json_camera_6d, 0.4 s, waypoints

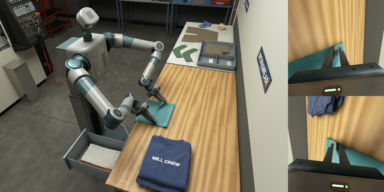R 79 195 1472, 71 66 23, -62 44 65, 20. L 178 50 1648, 72 66 23, 62 -45 -65, 23. Base. Camera 1941, -2 -77 -63
{"right": {"position": [0.079, 0.195, 1.472], "rotation": [-0.327, 0.603, -0.728, -0.621, 0.444, 0.646], "gripper": 0.020}, "left": {"position": [0.178, 0.050, 1.648], "rotation": [0.321, -0.607, 0.727, 0.615, -0.450, -0.647], "gripper": 0.023}, "base": [0.000, 0.000, 0.000]}

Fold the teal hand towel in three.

{"right": {"position": [0.060, 0.187, 1.473], "rotation": [-0.328, 0.603, -0.728, -0.620, 0.444, 0.647], "gripper": 0.024}, "left": {"position": [0.161, 0.042, 1.649], "rotation": [0.321, -0.607, 0.727, 0.614, -0.451, -0.648], "gripper": 0.023}, "base": [0.000, 0.000, 0.000]}
